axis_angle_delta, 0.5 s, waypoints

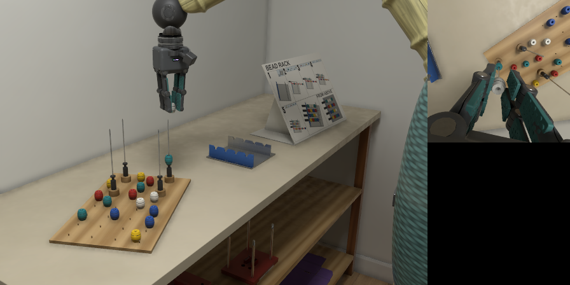R 784 -61 236, 0 1 -100, 50 87 1, 20. Base. Camera 97 914 541, 47 -82 -33, -87 -50 1

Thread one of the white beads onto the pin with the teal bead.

position: 1.4 -1.0 0.8; rotation: -0.01 0.00 -1.00 12.5; gripper: 0.0
base: 0.0 0.0 0.0
